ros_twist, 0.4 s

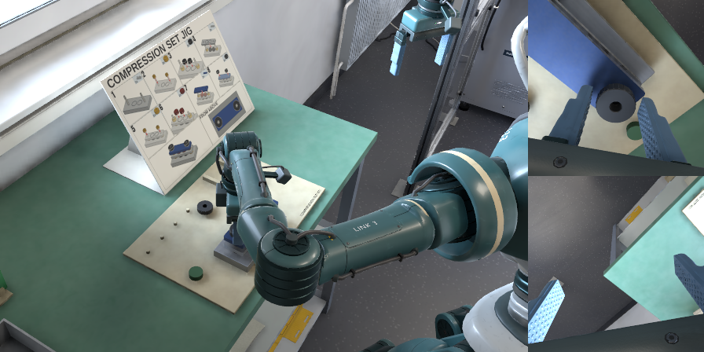R 416 17 326, 0 0 -100, 0 100 0, 110. L 319 477 94, -1 1 -100, -91 41 1, 46. Base. Camera -366 798 933, 65 -35 -67, -43 -90 5

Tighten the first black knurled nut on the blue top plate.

right_twist: {linear: {x: 0.000, y: 0.000, z: 0.000}, angular: {x: 0.00, y: 0.00, z: 0.00}}
right_gripper: {position: 0.110}
left_twist: {linear: {x: 0.000, y: 0.000, z: 0.000}, angular: {x: 0.02, y: 0.00, z: 2.05}}
left_gripper: {position: 0.046}
cmd_vel: {linear: {x: 0.000, y: 0.000}, angular: {z: 0.000}}
